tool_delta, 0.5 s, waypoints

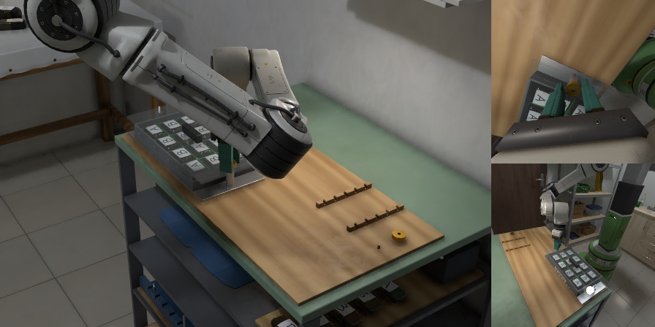R -27 794 1319, 0 100 0, -34 0 -94, 33. Base. Camera 871, 0 52 86, 100 -1 0

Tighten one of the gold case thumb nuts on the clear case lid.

R501500499501500372500 B500500500
